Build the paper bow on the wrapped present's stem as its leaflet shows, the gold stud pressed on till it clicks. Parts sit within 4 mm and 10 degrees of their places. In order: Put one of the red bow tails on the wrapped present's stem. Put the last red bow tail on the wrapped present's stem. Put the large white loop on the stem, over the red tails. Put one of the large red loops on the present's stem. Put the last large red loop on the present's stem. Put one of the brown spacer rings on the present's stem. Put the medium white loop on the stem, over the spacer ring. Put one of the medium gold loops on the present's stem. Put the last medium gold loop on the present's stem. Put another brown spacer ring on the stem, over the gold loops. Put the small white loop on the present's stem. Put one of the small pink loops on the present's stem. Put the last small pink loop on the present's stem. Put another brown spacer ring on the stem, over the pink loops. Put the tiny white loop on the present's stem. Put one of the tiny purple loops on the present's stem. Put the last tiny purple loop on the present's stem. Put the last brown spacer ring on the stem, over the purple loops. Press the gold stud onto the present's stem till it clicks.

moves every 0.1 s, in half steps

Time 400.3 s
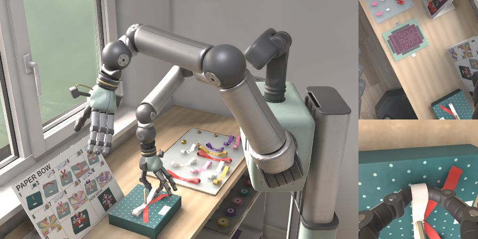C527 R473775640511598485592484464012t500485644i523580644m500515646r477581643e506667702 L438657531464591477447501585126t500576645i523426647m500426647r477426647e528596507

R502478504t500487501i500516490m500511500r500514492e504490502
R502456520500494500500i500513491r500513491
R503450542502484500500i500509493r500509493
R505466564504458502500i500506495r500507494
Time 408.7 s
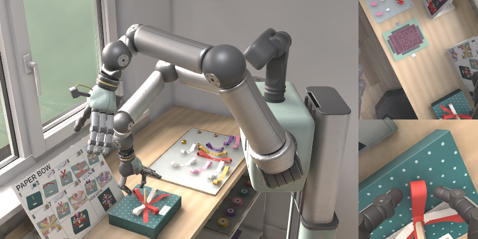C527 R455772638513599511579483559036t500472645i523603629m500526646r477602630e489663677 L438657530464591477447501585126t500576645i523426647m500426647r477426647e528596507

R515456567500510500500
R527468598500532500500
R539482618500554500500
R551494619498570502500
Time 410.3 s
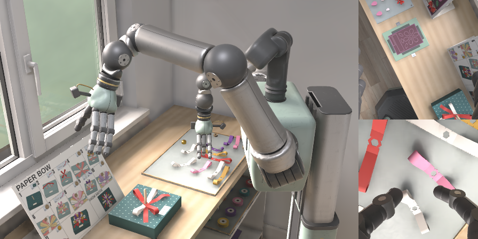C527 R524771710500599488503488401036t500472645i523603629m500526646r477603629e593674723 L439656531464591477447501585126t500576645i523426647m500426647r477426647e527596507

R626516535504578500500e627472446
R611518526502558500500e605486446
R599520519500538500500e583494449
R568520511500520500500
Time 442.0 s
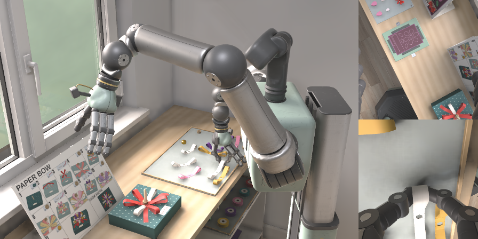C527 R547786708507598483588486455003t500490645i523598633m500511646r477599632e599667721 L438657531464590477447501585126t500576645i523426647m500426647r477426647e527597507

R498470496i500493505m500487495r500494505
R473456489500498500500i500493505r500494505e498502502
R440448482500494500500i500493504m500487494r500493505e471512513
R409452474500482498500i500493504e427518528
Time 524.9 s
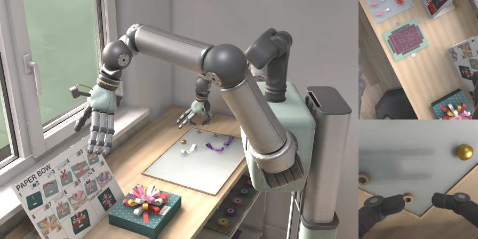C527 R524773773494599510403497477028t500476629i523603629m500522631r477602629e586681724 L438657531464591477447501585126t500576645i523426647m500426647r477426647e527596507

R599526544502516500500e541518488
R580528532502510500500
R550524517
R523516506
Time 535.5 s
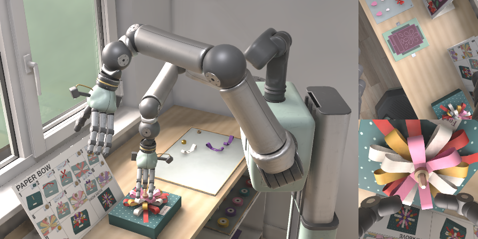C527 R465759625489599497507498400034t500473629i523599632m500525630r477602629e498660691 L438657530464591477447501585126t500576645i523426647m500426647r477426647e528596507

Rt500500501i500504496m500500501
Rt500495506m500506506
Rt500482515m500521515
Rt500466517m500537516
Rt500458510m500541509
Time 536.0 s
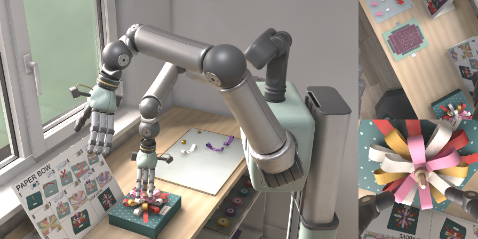C527 R465758625488599497507498400071t500458642i523600632m500546645r477603629e498660691 L438657530464591477447501585126t500576645i523426647m500426647r477426647e528596507

Rt500471504m500527502
Rt500481498m500513499
hold
hold
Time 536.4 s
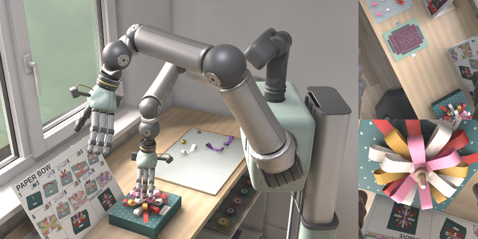C527 R465758625489599497507498400126t500427646i523600632m500574647r477603629e498660691 L438657530464591477447501585126t500576645i523426647m500426647r477426647e528596507

R500492504t500501500i500503497m500498500
R499486510t500505500m500495500
R499484526500504500500t500508500m500492500
R497486545500510500500t500510500m500490500e525492529
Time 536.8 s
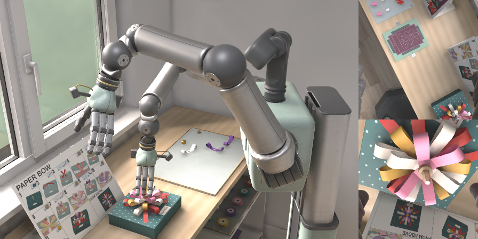C527 R465756628489599497506498400120t500430646i523599632m500568647r477603629e500659693 L438657530464591477447501585126t500576645i523426647m500426647r477426647e528596507

R495490563500520500500t500510499m500490499e534494539
R494494577500530498500t500508499m500490499e541500546
R495498587500544498500t500506500m500490500
R496500591498556498500t500506500m500489500
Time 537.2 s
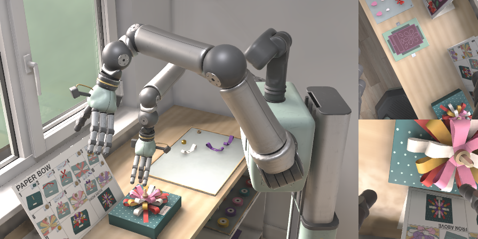C527 R464755642489599499488498401099t500440645i523599633m500557646r477603629e509659703 L438657530464591477447501585126t500576645i523426647m500426647r477426647e528596507

R500504593498560496500t500506500m500489500
R506506592498560496500t500508500m500488500
R508508590500560498500t500508500m500488500
R512508593500560498500t500508500m500488500e550510535
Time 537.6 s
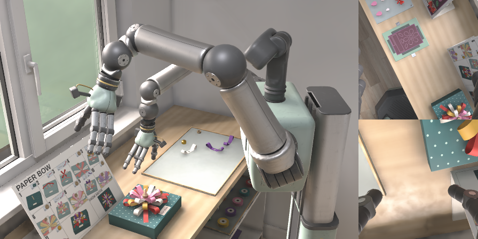C527 R464757662491600501445496416080t500446645i523599633m500544647r477603629e520663713 L438657531464591477447501585126t500576645i523426647m500426647r477426647e528596507

R516510589498558498500t500508500m500488500e552510533
R520512588498560498500t500509500m500488500e549514527
R526516588498560498500t500509500m500495500e551520527
R529518585498560500500t500509500m500495500e553520524
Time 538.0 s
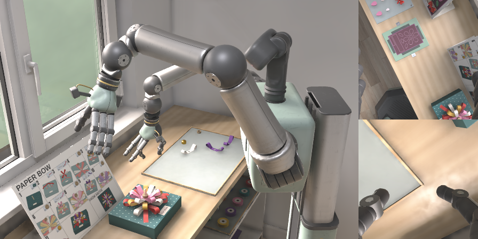C527 R468760685493600503411495454055t500456645i523599633m500529647r477603629e532666719 L438657531464591477447501585126t500576645i523426647m500426647r477426647e528596507

R533526583498560500500t500509500m500497500e553520522
R537530580498560500500t500510500e552520518
R541528578498560500500t500511500
R543522578498560502500t500505499i500503497m500491498r500499501
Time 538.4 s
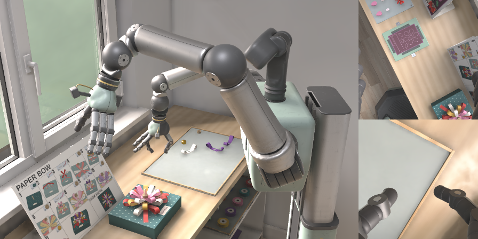C527 R474766701494600504400495493044t500465645i523599633m500526647r477603629e545670724 L438657531464591477447501585126t500576645i523426647m500426647r477426647e527596507

R551518577498560502500i500504497m500499500r500500499
R554514575498560502500t500503499m500501500r500500499
R560512574498560502500t500503500r500501499
R562512572498558502500r500501500
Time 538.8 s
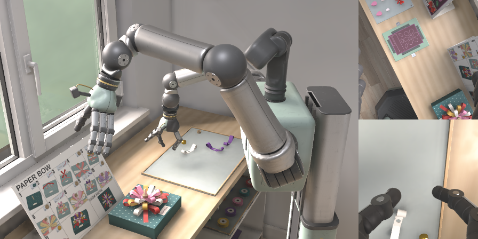C527 R487770720495600504410493544037t500471645i523602630m500525646r477602629e560674727 L438657531464591477447501585126t500576645i523426647m500426647r477426647e527596507

R559514560498548502500
R556520556500538500500
R547522543500522500500e538518496
R540522532500512500500e530514499
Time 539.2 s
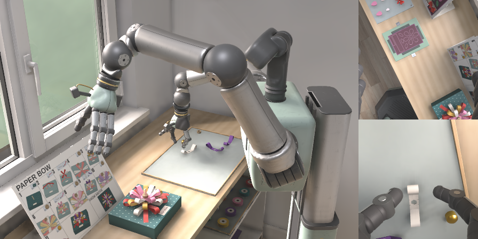C527 R498775732495600505426493567036t500472645i523602629m500525646r477603629e571677727 L438657531464591477447501585126t500576645i523426647m500426647r477426647e527596507

R524518518500506502500
R515516508
hold
hold
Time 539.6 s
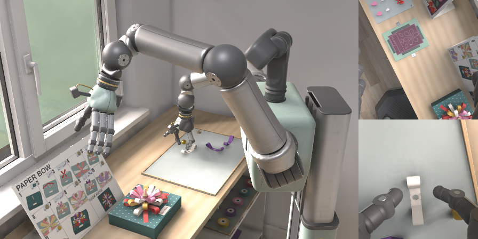C527 R502779735495600505428493569036t500472645i523602629m500525646r477603629e574678727 L438657531464590477447501585126t500576645i523426647m500426647r477426647e527597507

hold
hold
hold
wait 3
R501506494t500503500m500497500
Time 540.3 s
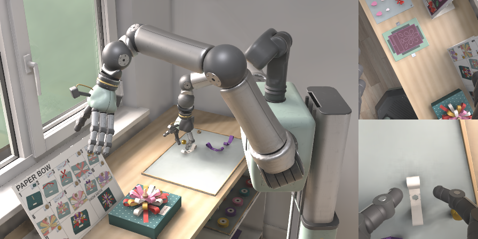C527 R501779735495600505428493569036t500472645i523602629m500525646r477603629e574678726 L438657531464590477447501585126t500576645i523426647m500426647r477426647e527597507

R503516492t500507500m500494500
R503524494t500510500m500491500
R504528496t500503499i500499501m500496499
R504524498t500501500i500500499m500500501
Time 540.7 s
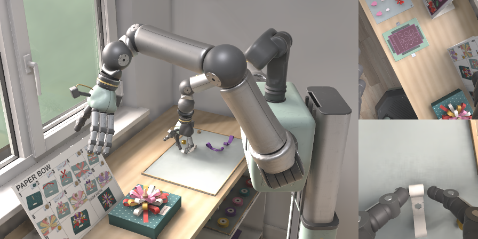C527 R502784734495600505428493569022t500479645i523602630m500518646r477603629e572678727 L438657531464590477447501585126t500576645i523426647m500426647r477426647e527597507

R502516498t500502500i500500499m500499500
R502508498t500501500i500501499
Rt500504499i500499501m500493498r500498501
Rt500502500i500501500m500498500r500500499
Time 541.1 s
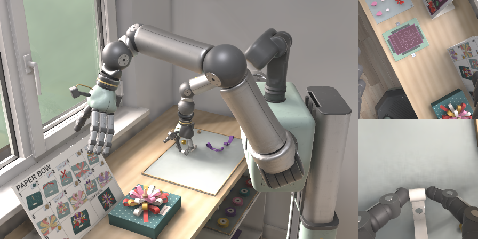C527 R502786734495600505428493569017t500481644i523602629m500516646r477601630e571677727 L438657531464590477447501585126t500576645i523426647m500426647r477426647e527597507

Rt500501500i500500501m500498500r500500499
Rm500501501r500502499
Rt500503501m500497501
Rt500504500m500496500
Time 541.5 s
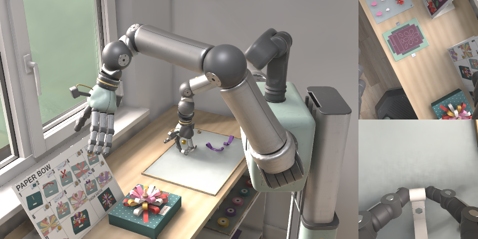C527 R502786734495600505428493569015t500482645i523601631m500515647r477603629e571677727 L438657531464590477447501585126t500576645i523426647m500426647r477426647e527597507

Rt500504500
Rm500496498r500499501
Rt500503499i500499501m500494498r500497503
Rt500502499i500498502m500495498r500496504
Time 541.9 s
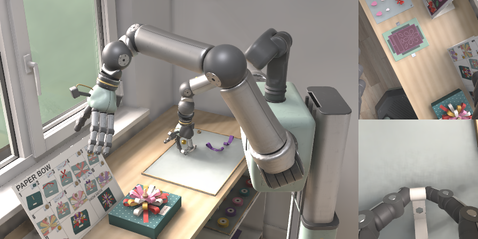C527 R502786734495600505428493569011t500484645i523600632m500512646r477601630e571677727 L438657531464590477447501585126t500576645i523426647m500426647r477426647e527597507

Rt500503499i500497502r500495504
R502494500i500497502m500496499r500496503
R502484498i500498502
R499470494i500495504r500501499
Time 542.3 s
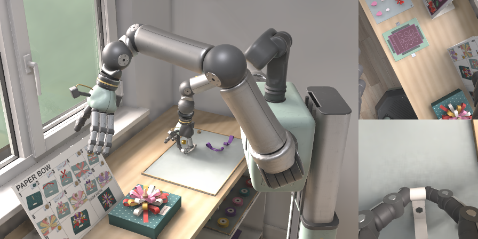C527 R502785734495600505428493569011t500484645i523597634m500512646r477594637e571677727 L438657531464591477447501585126t500576645i523426647m500426647r477426647e527597507

R484454480500498500500
R464442462500494500500i500497502r500503498
R443446438502478498500t500504499m500495499
R429454417502462498500i500499500m500494498r500502498
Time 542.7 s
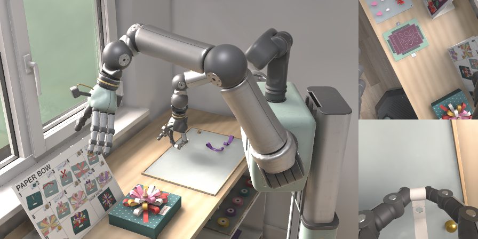C527 R492774724494600505420493560010t500485645i523593637m500512647r477595636e567676727 L439656531464590477447501585126t500576645i523426647m500426647r477426647e527597507

R427466403500450498500i500497502
R432472397500442498500i500496503r500499500
R442472394500440500500i500495503r500496503
R450466391500438500500i500497502m500494498r500494504e422476482
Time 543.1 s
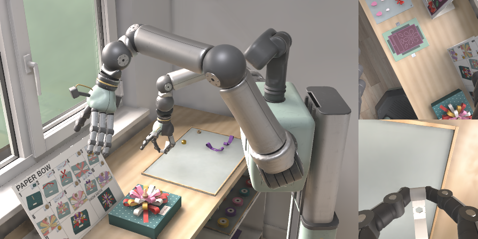C527 R478767702494600502402494521010t500485645i523588640m500512646r477593637e550673725 L438657531464591477447501585126t500576645i523426647m500426647r477426647e527597507

R458460390500438500500e423472480
R464456387500438500500e421472472
R473460384500440498500i500499500r500497501e425476472
R479464380500438500500e422474464
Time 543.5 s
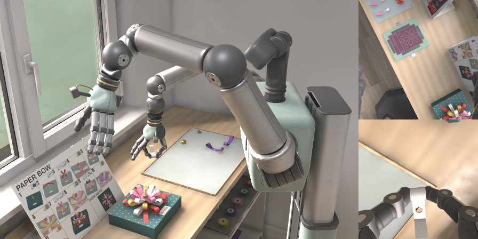C527 R470759677494600500404494474010t500485645i523587641m500512646r477587640e533667720 L438657531464590477447501585126t500576645i523426647m500426647r477426647e528596507

R489472378500438500500e421472456
R493474376500438500500
R501478375500440500500e422466444
R508480372500438500500e420458432
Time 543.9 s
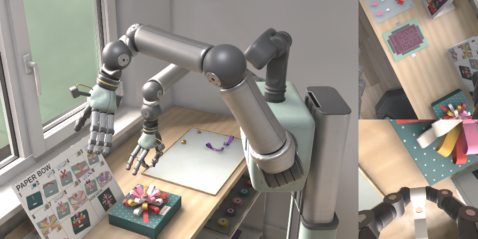C527 R469754650495600498426495433010t500485645i523587640m500512646r477586640e516660709 L438656531464590477447501585126t500576645i523426647m500426647r477426647e528596507

R513484378500440500500
R519488381500446500500
R522492389500458500500
R522498405500474500500e446490431
